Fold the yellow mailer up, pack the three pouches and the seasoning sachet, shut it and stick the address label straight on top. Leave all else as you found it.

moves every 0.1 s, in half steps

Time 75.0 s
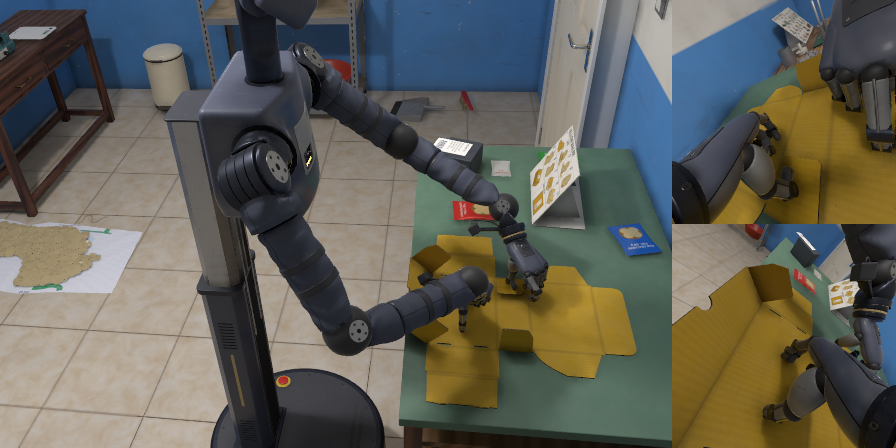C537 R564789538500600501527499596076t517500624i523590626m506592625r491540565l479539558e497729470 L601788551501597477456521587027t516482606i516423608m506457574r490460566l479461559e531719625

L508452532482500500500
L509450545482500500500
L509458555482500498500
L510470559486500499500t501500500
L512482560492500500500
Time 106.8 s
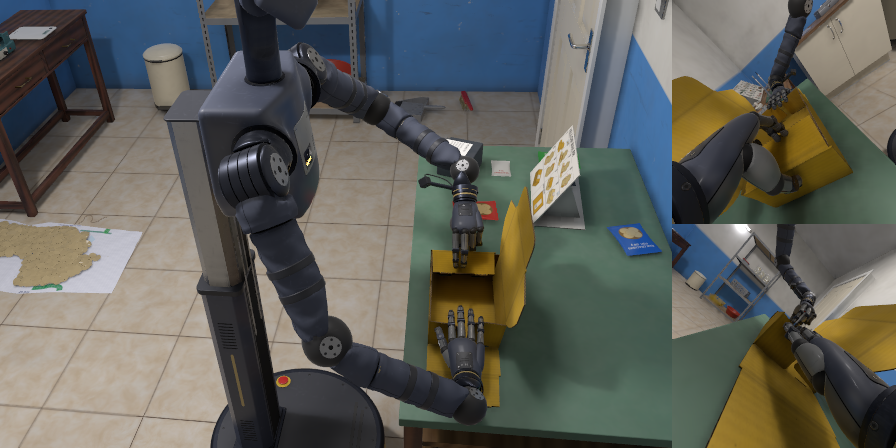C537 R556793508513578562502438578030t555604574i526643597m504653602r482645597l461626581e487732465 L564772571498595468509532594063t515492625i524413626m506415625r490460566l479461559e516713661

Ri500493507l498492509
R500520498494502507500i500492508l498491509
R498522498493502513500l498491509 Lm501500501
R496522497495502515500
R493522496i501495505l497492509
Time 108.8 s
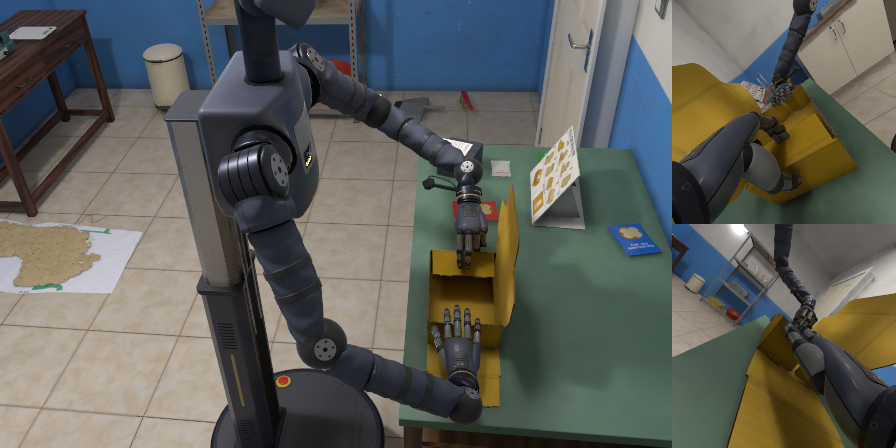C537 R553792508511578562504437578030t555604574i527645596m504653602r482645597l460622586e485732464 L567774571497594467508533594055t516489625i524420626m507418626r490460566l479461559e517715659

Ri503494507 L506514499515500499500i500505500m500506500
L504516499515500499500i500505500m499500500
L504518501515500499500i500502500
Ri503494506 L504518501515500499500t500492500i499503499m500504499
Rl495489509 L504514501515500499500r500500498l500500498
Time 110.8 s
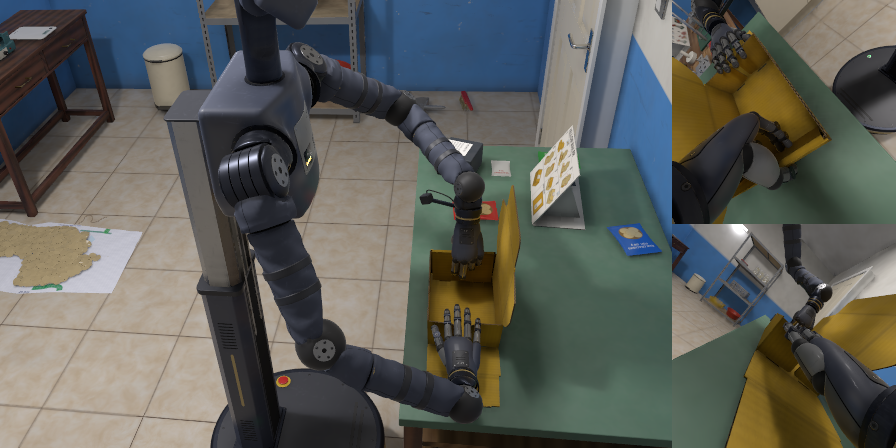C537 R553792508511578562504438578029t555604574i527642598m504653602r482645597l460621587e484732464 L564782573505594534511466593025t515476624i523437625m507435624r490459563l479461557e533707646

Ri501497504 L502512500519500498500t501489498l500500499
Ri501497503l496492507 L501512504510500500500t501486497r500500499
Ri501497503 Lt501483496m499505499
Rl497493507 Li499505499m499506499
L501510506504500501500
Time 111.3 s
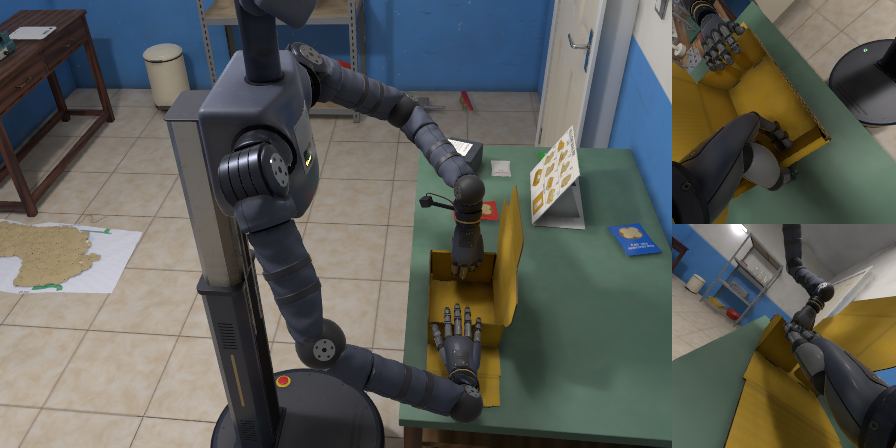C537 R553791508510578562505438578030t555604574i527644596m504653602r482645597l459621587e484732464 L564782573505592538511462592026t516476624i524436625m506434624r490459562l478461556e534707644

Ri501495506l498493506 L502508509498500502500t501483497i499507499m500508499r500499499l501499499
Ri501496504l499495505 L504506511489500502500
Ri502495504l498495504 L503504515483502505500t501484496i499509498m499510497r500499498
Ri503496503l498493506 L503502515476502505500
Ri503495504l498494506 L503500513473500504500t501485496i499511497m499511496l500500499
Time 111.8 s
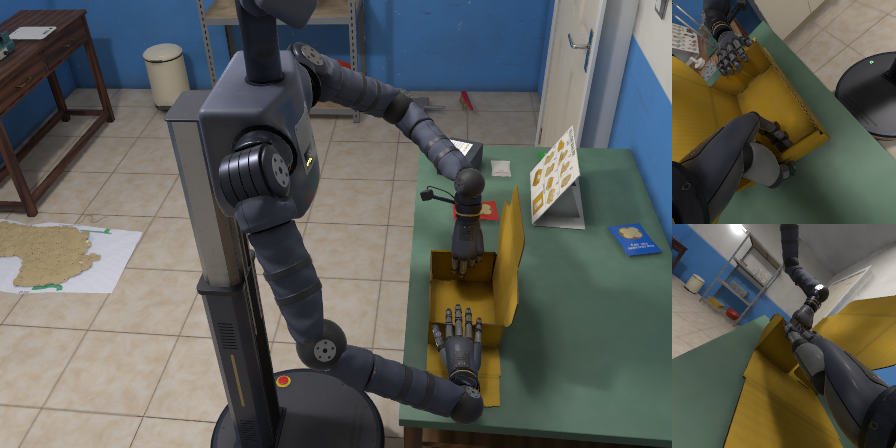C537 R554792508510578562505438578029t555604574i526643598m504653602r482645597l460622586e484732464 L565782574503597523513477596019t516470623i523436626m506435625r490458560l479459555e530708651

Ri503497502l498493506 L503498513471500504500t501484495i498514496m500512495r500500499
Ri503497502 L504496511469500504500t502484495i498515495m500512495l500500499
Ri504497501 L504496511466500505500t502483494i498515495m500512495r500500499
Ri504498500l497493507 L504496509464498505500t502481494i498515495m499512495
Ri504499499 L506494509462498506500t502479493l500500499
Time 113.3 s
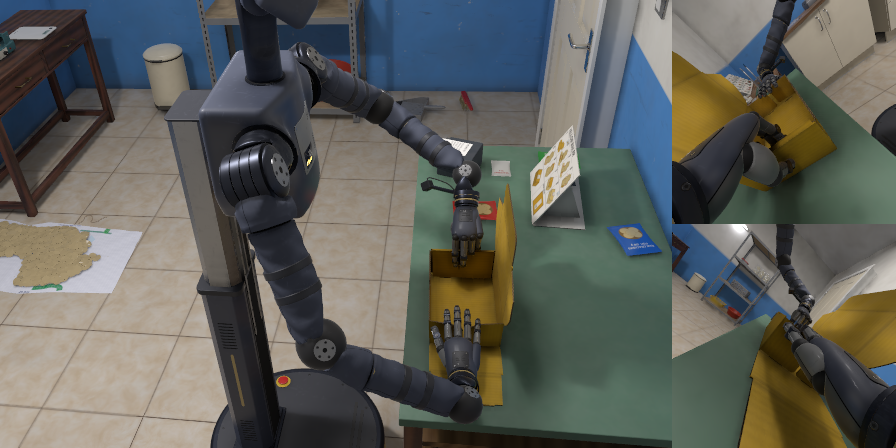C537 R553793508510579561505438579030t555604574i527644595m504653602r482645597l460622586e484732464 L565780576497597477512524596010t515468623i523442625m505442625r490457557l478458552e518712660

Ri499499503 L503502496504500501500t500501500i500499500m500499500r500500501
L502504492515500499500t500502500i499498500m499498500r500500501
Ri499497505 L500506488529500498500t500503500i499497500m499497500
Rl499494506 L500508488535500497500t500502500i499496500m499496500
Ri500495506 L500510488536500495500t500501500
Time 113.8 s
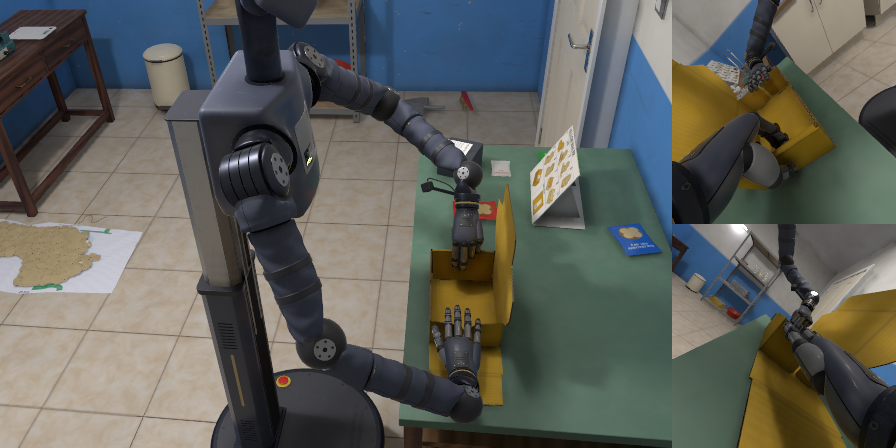C537 R553792508510579561505438579031t555604574i526646594m504653602r482645597l460622586e484732464 L564781575499600495513505599021t515473624i522438626m505438625r490457558l478458551e524709658

L500510488538500496500i500498500m499497500
Ri501496505l499494505 L502510490538500496500t501495499i501502499m502500499r500503508l501503508
Rl498495505 L502510490536500495500t502481495i501509497m502508497r500503506l501502506
Ri502496505l498495505 L502510490536500495500t503468489i499515495m501514494r500501502l501501502
L500510492533500497500t504465486i498516494m500514494r500500497l501499498
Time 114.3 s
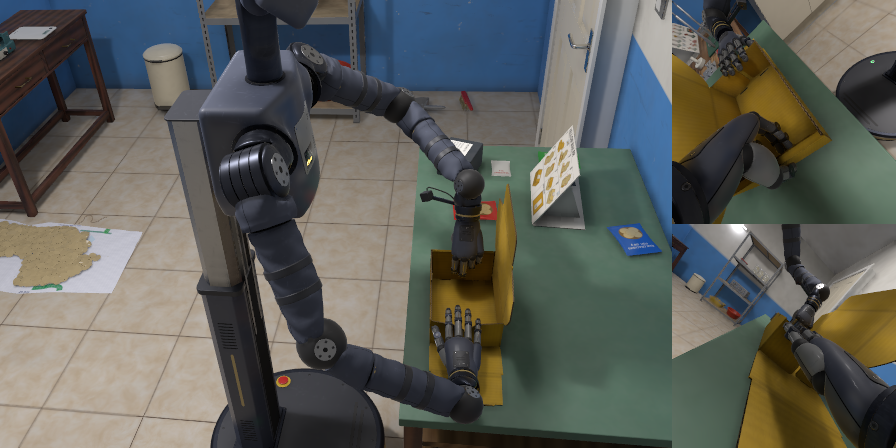C537 R553792508510579561505438578031t555604574i526646595m504653602r482645597l461622586e484732464 L565782574504596529512471595018t515473624i523440624m506439623r490460563l479460557e532706649

Ri502494506 L502510492529500498500i498513496
Rl498495505 L500506490519500498500i499510496r500500497l500500498
Lt503473488i499509496m499508497l500500498
Rt499501500i502498502l499495505 L500504498i498510496m499510497r500499497l500500498
Rt500501500i502497503l499495505
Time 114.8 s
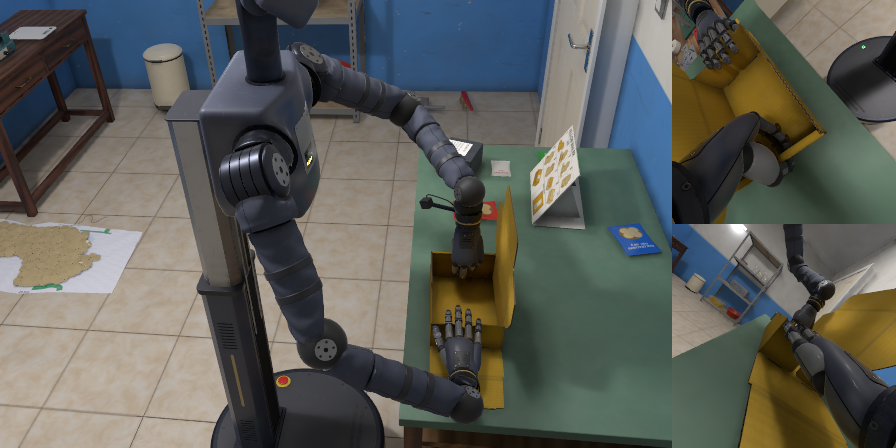C537 R554793508510579561506438579029t555604574i526642598m504653602r482645597l460623586e484732464 L565783574506591540511459591007t516465622i523444623m506443622r490459559l479460553e535706644

L500504500500500502500m499510496r500499498l500499498
Rt501499500 L502502502493500503500
Rt498501500 L501500506485500503500
Rt501500500 L502498509479500504500i499511496r499499499l500499499e485496534
Rl498495505 L502496511474500505500t503472488i499514495m500513495
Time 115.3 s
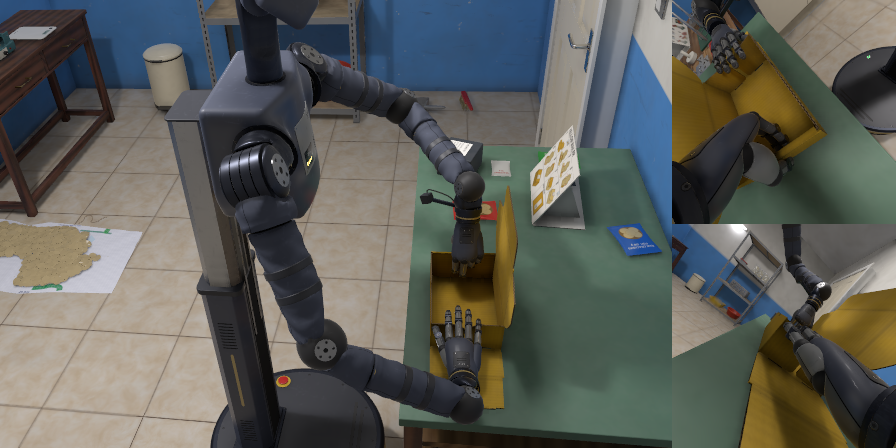C537 R554793508510579561506438579028t555604574i527642598m504653602r482645597l461623585e484732464 L564783574504596529512471595005t515464622i522443624m506443623r490458556l478459551e533706649

L503494513471500504500
L504494511467498503500
L504492511466498505500
Ri502498503 L504492511464498507500t502470486
Rl499496504 L504492509462498506500
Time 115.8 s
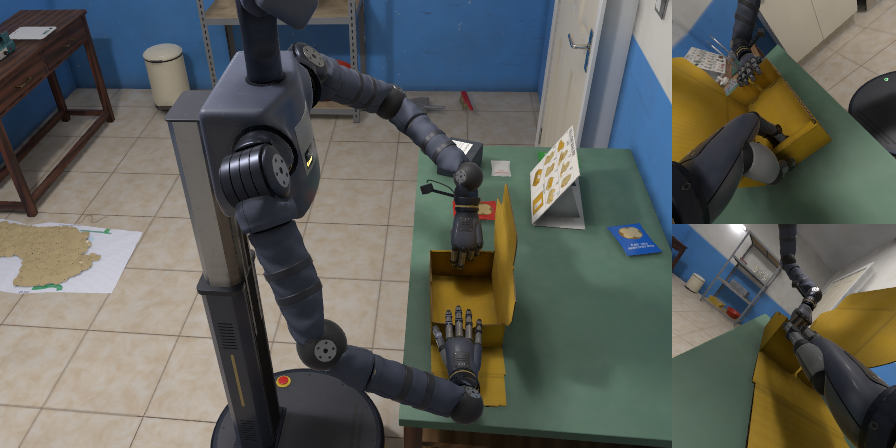C537 R554793508509579561506438579029t556604574i527643597m504653602r482645597l460623585e484732464 L564781575500600501513499599004t516466624i524447624m507448623r489456556l478458551e525708658

Ri502498503 L505492507460498506500t503467485i497510496m498508496
L505492507462498506500t503466484i497509496m498507496r500501500
L505494505472496506500i498508496
hold
Rl500496504
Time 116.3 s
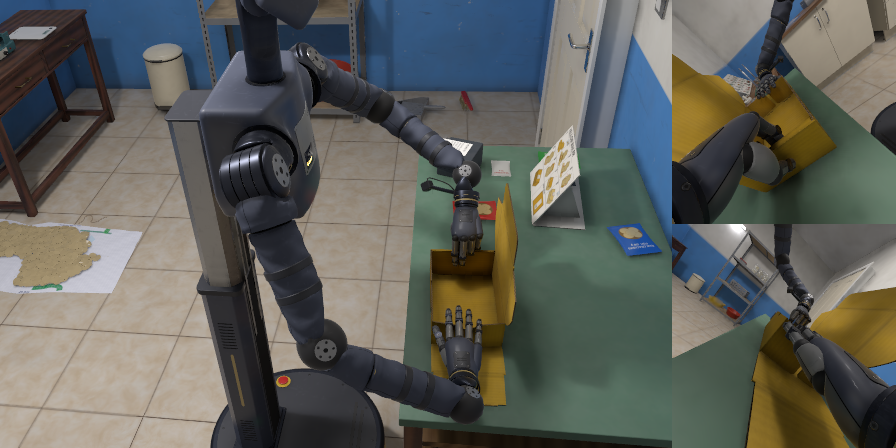C537 R554793508509579561506438579030t556604574i527645595m504653602r482645597l460622586e484732464 L564780576498597477513523596005t516467624i523447624m506448623r489456557l478458551e519712660

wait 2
Rl499497503 Lt502469486i498507497m500506496
L502498498500498502500t501476491i499503499m500502498
Ri501495505 L503502496510498502500t500481493i500501500m500500499
Ri501495506 L503506495522498501500t500485495i501499500m500499500
Ri501495506l500497503 L502508492531500498500t499488496i500499500m500499500e533476488
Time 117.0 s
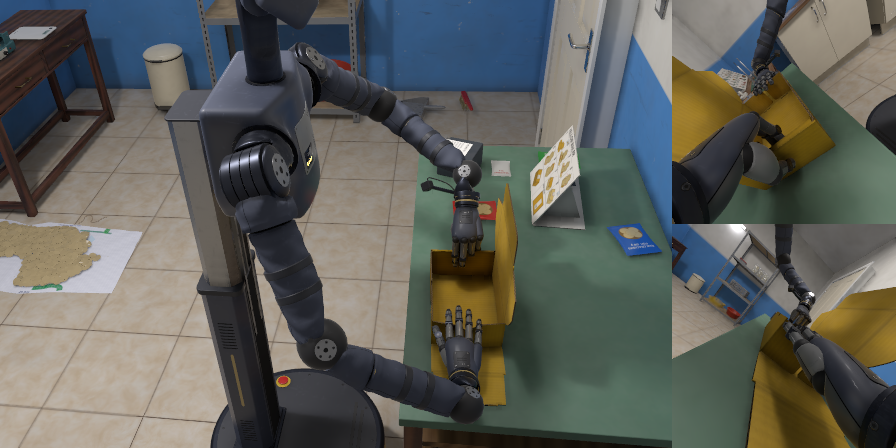C537 R554793508509579561506438579030t556604574i527644596m504653602r482645597l460622585e484732464 L565780576499599486513514598006t515466624i523445624m506446623r489456556l478458551e521710660

L500508492529500498500t499491497e534478485
Ri501495506 L499512494518498500500t499493498
Rl499497503 L500516498t499494498i500499500m500499500
Ri501494506 L500516500m500499501
Lt499494498l500500501
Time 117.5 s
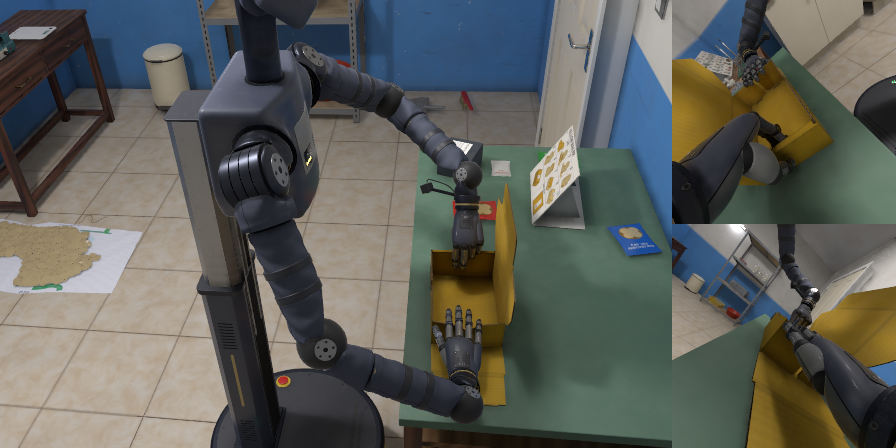C537 R553793508509579561507438579030t556604574i526644596m504653602r482645597l460622586e485732464 L565781576501600499512500599008t515467624i523444624m506444624r489457555l478458550e525707658

Lt500495499i500501500r500501502
Ri502496505 Lt500496499l501501502
Ri502496505 Lr500501503
Ri502496505 L498516500t500496499i500499500m500499500r500500502
L500522500t499501500i501494501m500494501r500500502l501501502
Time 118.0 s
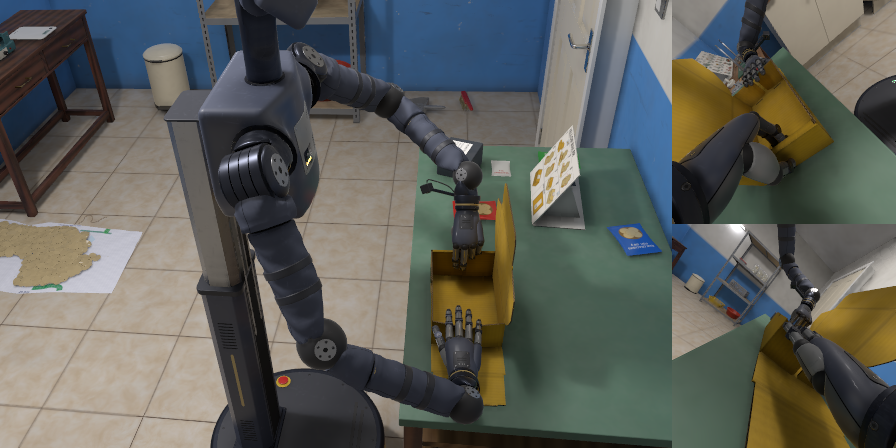C537 R553793508509579561507438578030t556604574i526644596m504653602r482645597l460622586e485732464 L565781576502600499512501599008t516467624i523444625m506444624r490457555l478459552e525707658

L500528502t499508501i501488501m500488501r501503507l501501505
Ri502495505l500498503 L500530502t499510501i501486501m500486501r500503511l500501504
Ri503495505 L497530505t499509500i500490500r500502512
Ri503495505l500499502 Lt500505500r500501512l500500502
Rl500499501 L496528509t500501500r500500512
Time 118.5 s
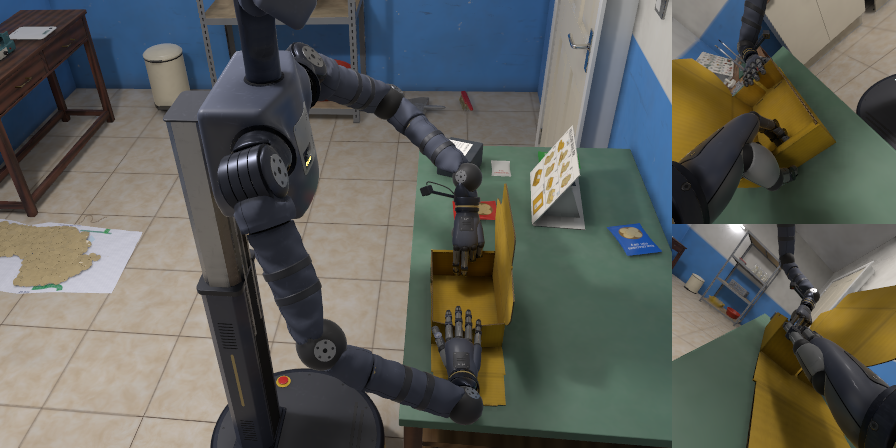C537 R553793507509579561507438578029t556604574i527643597m504653602r482645597l461623585e485732464 L566782575503600499512501599035t515479624i524429625m506428625r490460557l478460557e525708657

Lr500500513l501500502
Lr500499513
Rl498499501 Lr499499514l501500501
Lr499499514
Lr499498514
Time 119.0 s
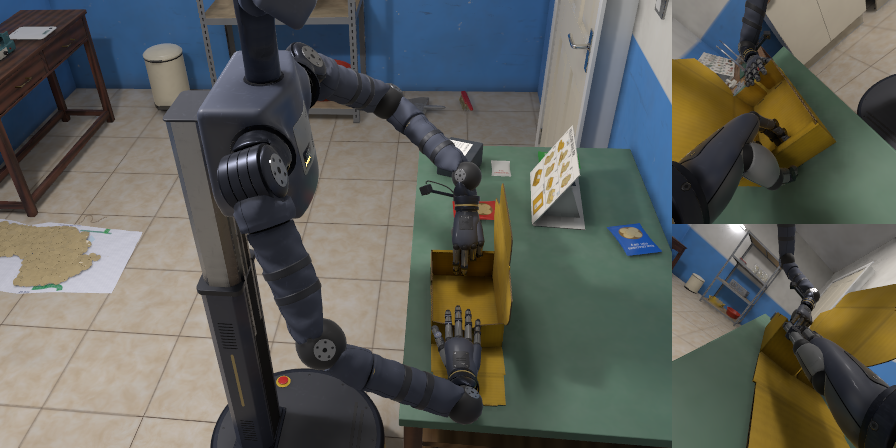C537 R553793508509579561507438579029t556604574i527642598m504653602r482645597l461623586e485732464 L566781575504600498512501599035t515478625i524428625m506428626r490461560l478461559e525707658

Rl498499500 Lr500498515l500500501
Lr499497515
L497534505504502509500r499497515
Ri502497504l498500500 Lr499496516
Rl498500499 Lr500497515
R500500498i503497504 Lr500497516
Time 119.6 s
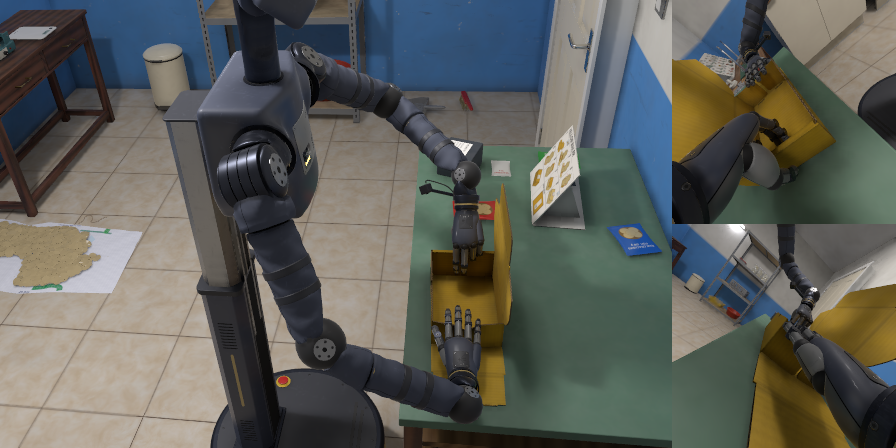C537 R553792508509579561507439579030t556604574i527644596m504653602r482645597l461623586e485732464 L566781575504600498512501599035t515478625i524428625m506428626r490461563l478461560e525707658

R500462492l498500499e474490466 L497534505504500509500r499496516
R501436486491496502500i502497503l498500498e468480448 L496532507504498509500r499496516
R502436482484492501500i499501498l500502497 L496532507504498509500r499495516
R501450478475490503500i498503496 L499532506504498511500
R499456473471490504500
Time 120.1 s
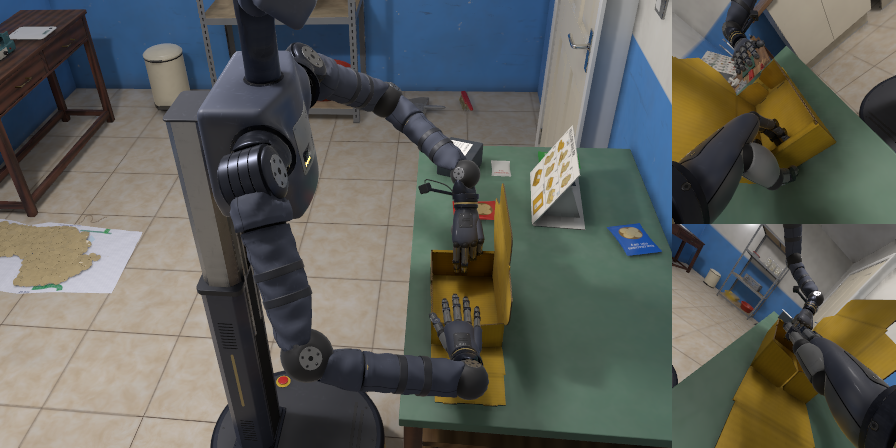C537 R551778503504588548503452588029t556604574i528642598m504653602r482645597l460620588e479727453 L566780576504600498509502600035t515478625i524428625m506428626r490460566l478460560e524707659

R500458469469490502500i499502498
R499458465469488502500
R499458465469488504500
R499456465471488504500
R500464471475490503500
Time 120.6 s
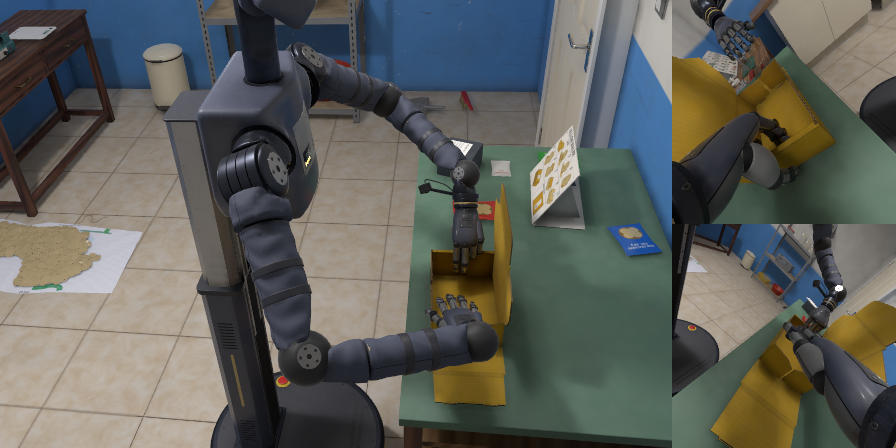C537 R549766493500598521493479598029t556604574i527644597m504653602r482645597l460621588e480716442 L566780576504600498509502600035t515478625i524428625m506428626r490460566l478460560e524707659

R503482484 Lr499496513
R505498495495498503500
R506504499500500502500 Lr500497513
R508504500
Rt501499500i499499501l500501499
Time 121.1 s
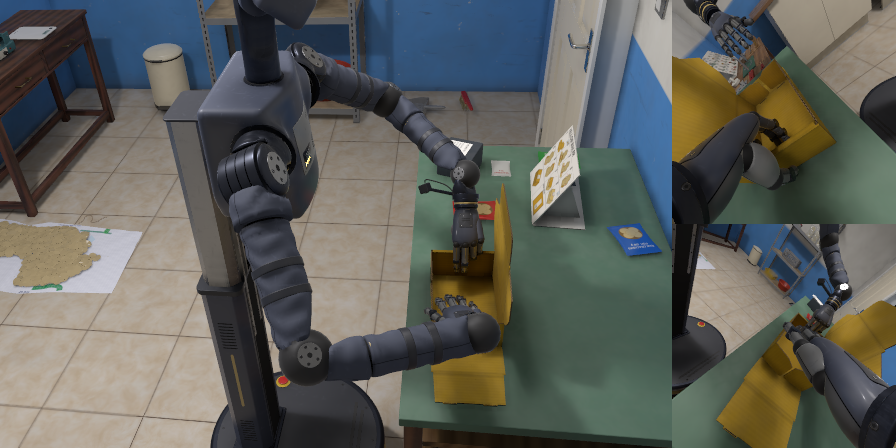C537 R549764492499598517492483598029t556604574i527644597m504653602r482645597l460621588e481714440 L566780576504600498509502600035t515478625i524428625m506428626r491460566l478460560e524707659

Rt515486508i496492508m499485513r500495505 Lr499497512
Rt522459526i492480518m499439524r502464522l501487510
Rt506430542i491472522m501402497r505416512l509447516
Rt466413542i493473517m502415460r507406469l517423489
Rt445425525i496481510m502456455r506439449l515438459
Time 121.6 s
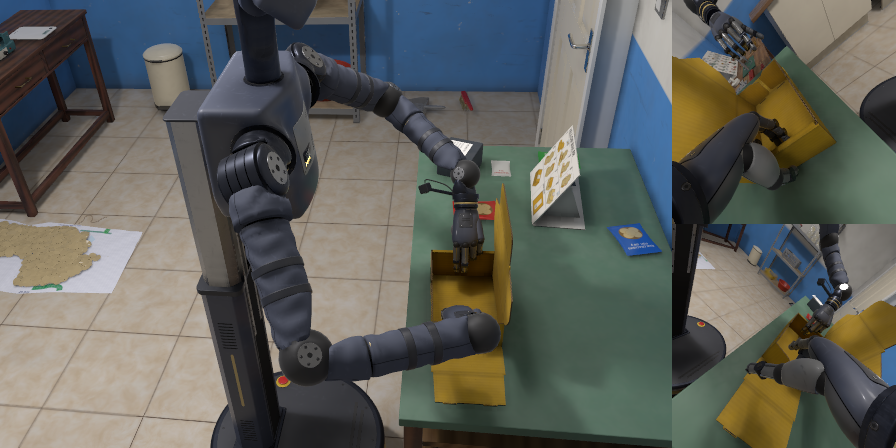C537 R549764492499598517492483598044t554521623i516612621m505547591r489546593l469547592e481714440 L566780576504600498509502600035t515478625i524428625m506428626r490461566l478460560e524707659

Rt453458507m501490476l514477460
Rt477478497m501498493l505498482 Lr499497511
Rt488490497m500500495r500500495l502500494
R505506497t494506500i500494501m500500496l500500496
R503512495498498502500t496514500i500488501 Lr500498511
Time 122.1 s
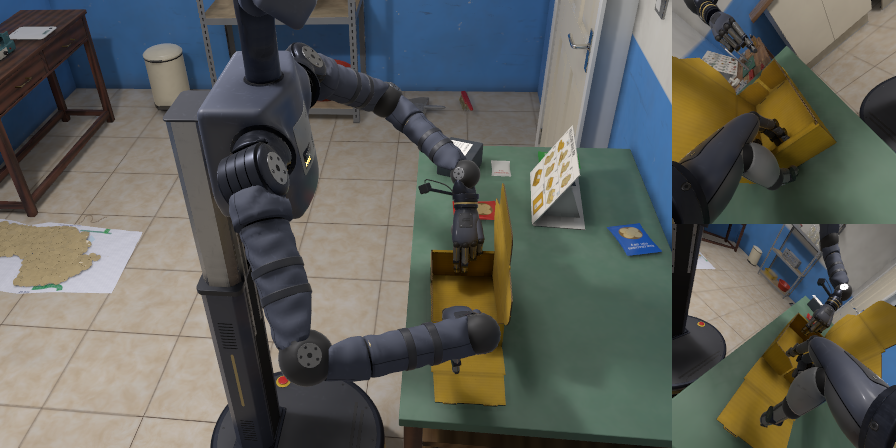C537 R549765491499599517492483598062t516494624i515599626m506544575r490540567l479539560e481714440 L566780576504600498509502600035t515478625i524428625m506428626r490461565l478460560e524707659

R500518492t499515497i500488500
R498522491496498501500t500511492i500493498
R498522489496498499500t501512484i500491488
R498520491496498499500t501509486i501488482
R500520492496498501500i501490485
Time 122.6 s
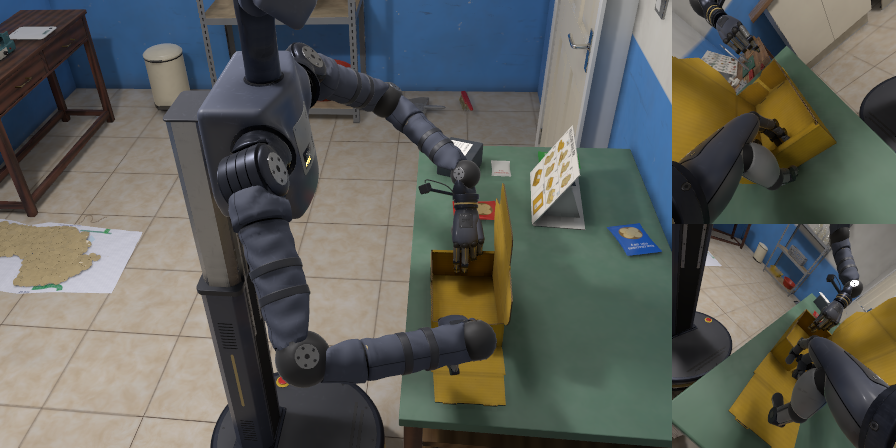C537 R547770489499599514490486599031t516515608i516578611m506544575r490540567l478539560e479714440 L566780575504600498509502600035t515478625i524428625m506428626r490461565l478461560e524707659

R500520492496496501500t499503497i500498493
R500520492i499500500r500500499
R498520491496498499500i500499500
R498520489496498499500 Lr499497511
R498520489496498501500i500499499
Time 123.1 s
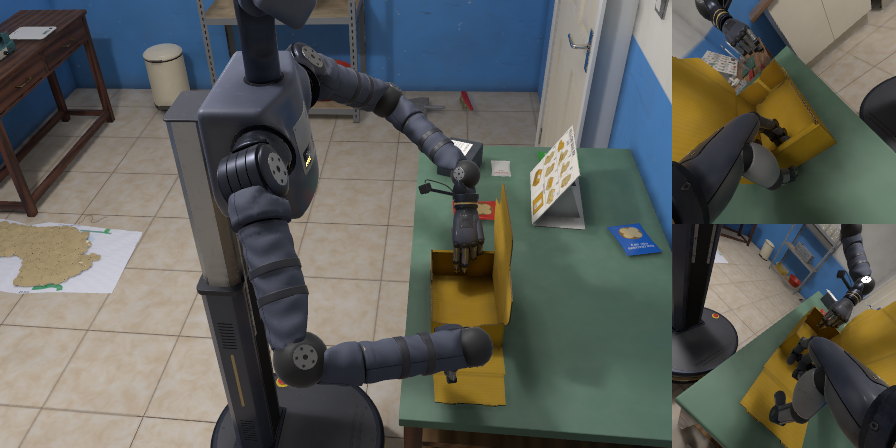C537 R545774486500599510488490599028t515517607i516576608m506544575r490540566l478539560e478715440 L566780575504600498509502600035t515478625i524428625m506428626r490461565l478461560e524707659

R498520491496498501500t501500500
R498520491496498501500
R498520491496498501500
R498520489496498499500
R498520489496498499500
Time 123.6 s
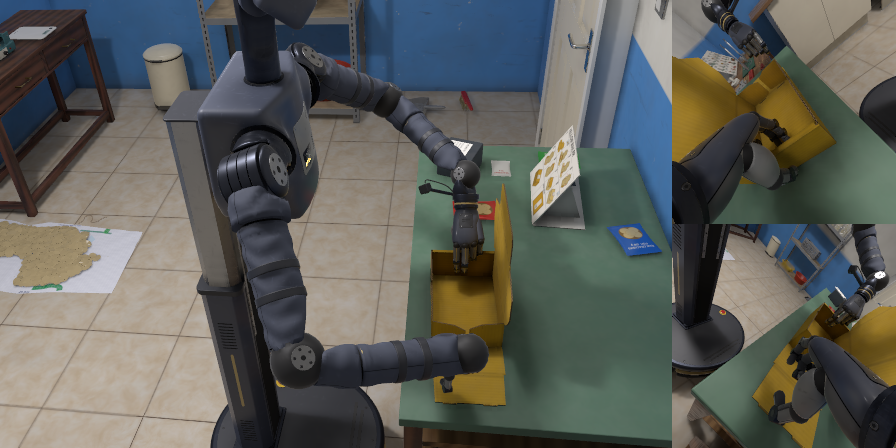C537 R542779484500600506486494599028t516517607i516576607m506544575r490540566l478539560e477715440 L566780575504600498509502600035t515478625i524428625m506428626r490461565l478461560e524707659

R498520489496498501500
R500520492496498501500
R500520492498496500500
R498520491498496500500
R496520491496498501500
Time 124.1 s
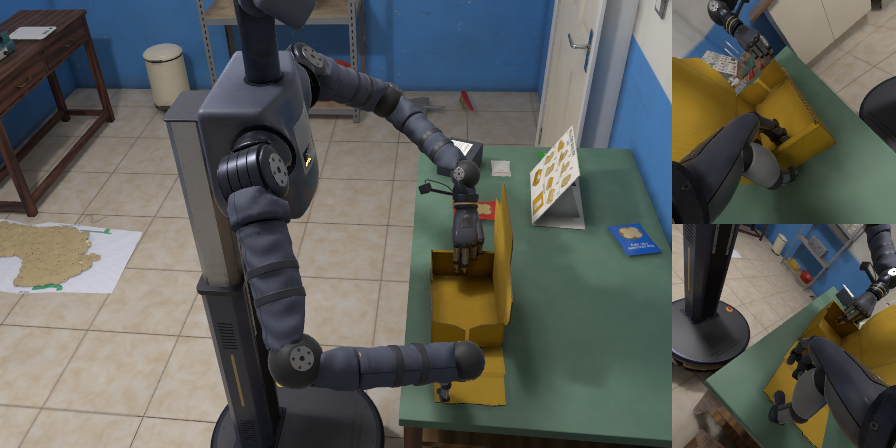C537 R540784481500600503483497598028t516517607i516576607m506544575r490540566l478539560e476716440 L566780575504600498509502600035t515478625i524428625m506428626r490461565l478461560e524707659

R498520491496498501500
R498520491496498501500
R500518492496498499500
hold
hold
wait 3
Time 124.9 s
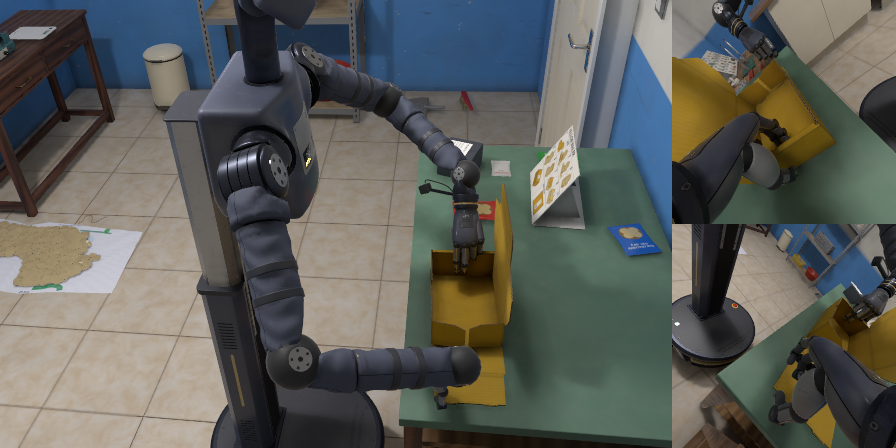C537 R539787479501600500482500598028t516517607i516576607m506544575r490540566l478539560e475716440 L566780575504600498509502600035t515478625i524428625m506428626r490461565l478461560e524707659

R508502500
R510504500
hold
hold
R506520501
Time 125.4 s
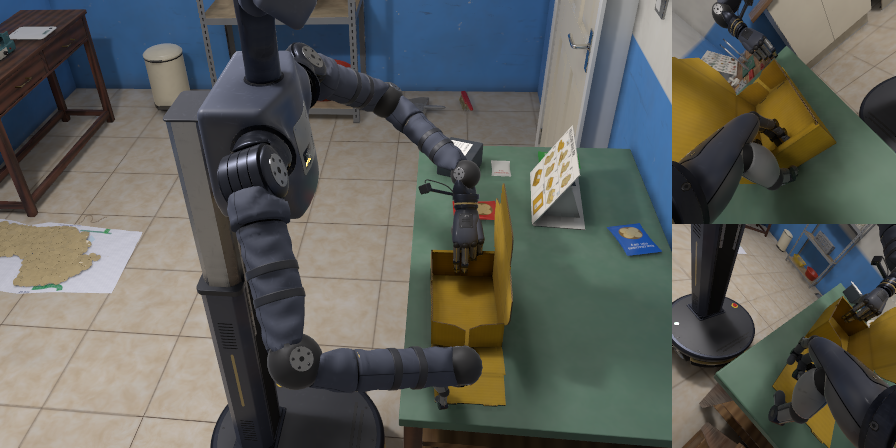C537 R540787479501600500482500598028t516517607i516576607m506544575r490540566l478539560e476716440 L566780575504600498509502600035t515478625i524428625m506428626r490461565l478461560e524707659

R506538501
R505540503
R505530503
R506518509
R507508514
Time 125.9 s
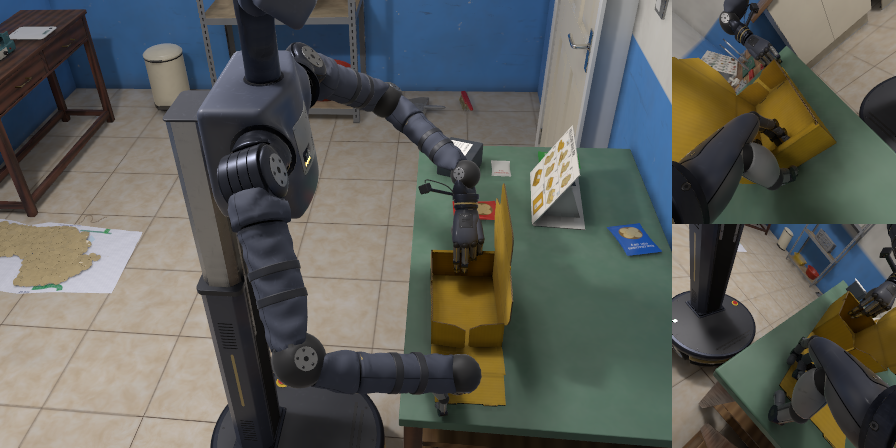C537 R540794481501600500482500598027t517517607i516576607m506544575r490540566l478539560e477719443 L566780575504600498509502600035t515478625i524428625m506428626r490461565l478461560e525707659

R507508516
R505508513t499500500i500501501
R504508511 Lr500497512
hold
R503510505502500502500
Rt499501499e504498499
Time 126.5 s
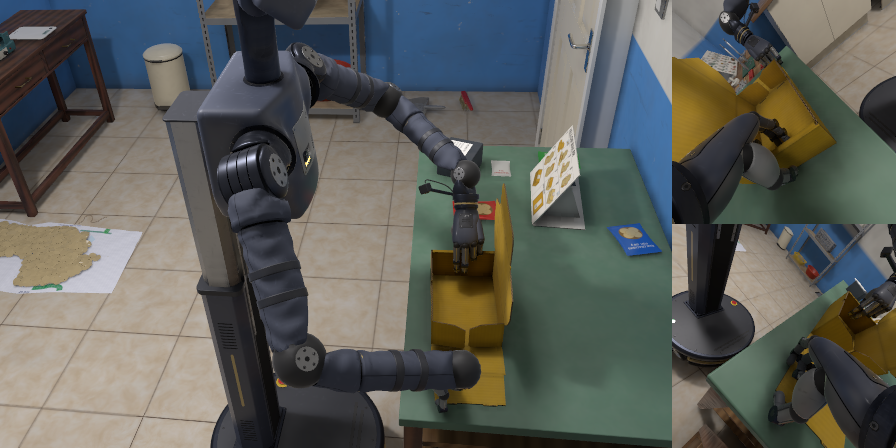C537 R540794482501600500482500598028t517517607i516576607m506544575r490540566l478539560e477719444 L566780575504600498509502600035t515478625i524428625m506428626r491461565l478461560e525707659

hold
Ri499502501
Rt498502499
R505510507
R504508509
R504508511
Ri499503501
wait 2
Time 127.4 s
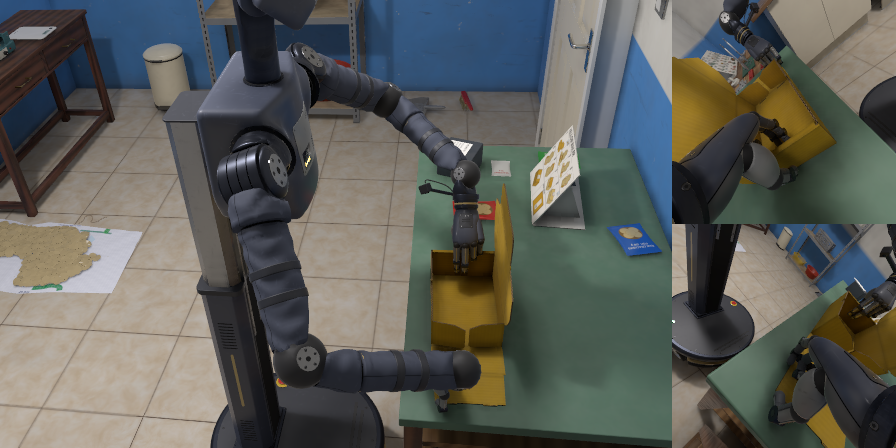C537 R540794483501600500482500598028t516517607i516576607m506544575r490540566l478539560e478719443 L566780575503600498509502600035t515478625i524428625m506428626r491461565l478460560e524707659

R504502509512500502500i499502502 Lr499497512
R505496507523500505500
R507492508531502507500t498503499i500499500
R509486508533506507500 Lr498496512
R511482508534510505500
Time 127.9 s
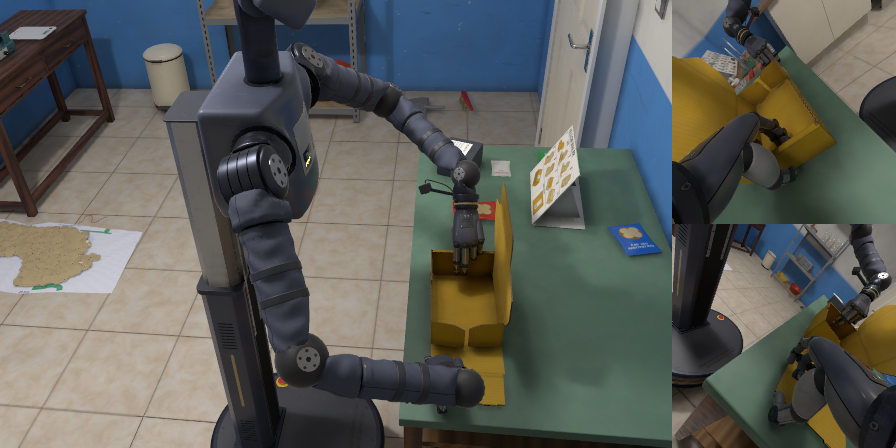C537 R540792483497598520485480597029t517516607i516577608m506544575r490540566l478539560e478720445 L566780575503600498509502600035t515478625i524428625m506428626r490461565l478460560e524707659

R511480506534512505500i500499499
R511476508534514505500t497504498
R512472511534518503500
R511464515532520503500t497503498
R512456519529522500500
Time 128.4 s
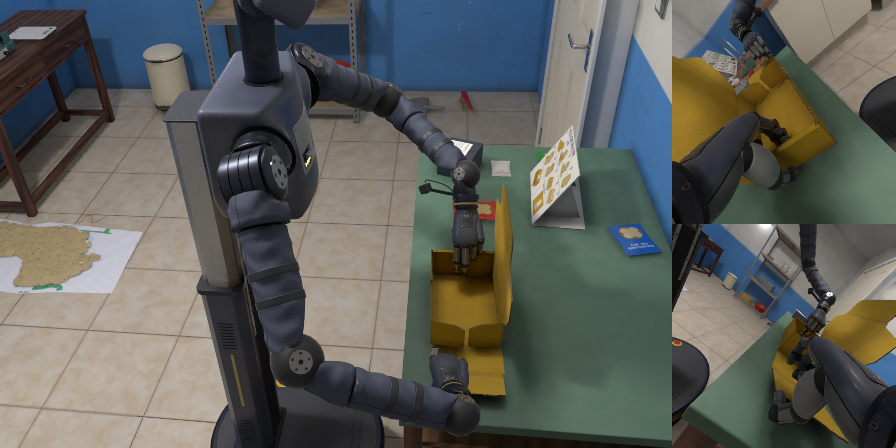C537 R541783484500588548500452588027t516518606i516576608m506544575r490540566l478539560e475722446 L566780575504600498509502600035t515478625i524428625m506428626r489461565l478461560e524707659

R513448525523522499500t497502499 L497532505
R515444534518522500500 Lr500497512
R517440546510520500500e460492488
R515440556504520501500t499500500e462488484
R514444568498518502500t500499500 Lr500497511
